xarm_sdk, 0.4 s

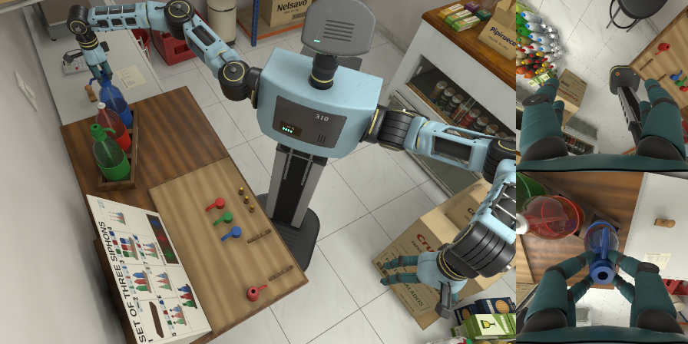R 64 -754 288, -1 -2 -100, -54 -84 2, 15, tips 18 -16 131, 19 15 132, -19 17 131, -19 -14 132. L 465 346 445, 0 0 -100, 0 -100 0, 112, tips 19 66 131, 19 -66 131, -19 -66 131, -19 66 131. Base. Camera 780 47 1165, -52 -14 -84, -35 94 7
right.set_servo_cartesian([64.4, -754.4, 287.6, 178.9, 0.2, -32.4])
right.set_gripper_position(112)
right.move_thumb(18.3, -16.1, 131.0)
right.move_index(18.6, 14.8, 131.9)
right.move_middle(-18.6, 17.2, 131.1)
right.move_ring(-18.6, -14.0, 131.6)
left.set_servo_cartesian([465.0, 346.1, 444.6, 180.0, 0.1, 0.1])
left.set_gripper_position(850)
left.move_thumb(18.6, 66.1, 131.0)
left.move_index(18.6, -66.1, 131.0)
left.move_middle(-18.6, -66.1, 131.0)
left.move_ring(-18.6, 66.1, 131.0)
base.move(0.0, 0.0, 0.0)

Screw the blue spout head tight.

right.set_servo_cartesian([64.3, -754.1, 283.9, 178.7, 0.1, -64.1])
right.set_gripper_position(0)
right.move_thumb(18.2, -15.6, 130.8)
right.move_index(18.6, 7.5, 131.0)
right.move_middle(-18.6, 17.8, 130.5)
right.move_ring(-18.6, -5.7, 131.0)
left.set_servo_cartesian([465.0, 346.3, 444.5, 180.0, 0.2, 0.1])
base.move(0.1, 0.0, 0.0)
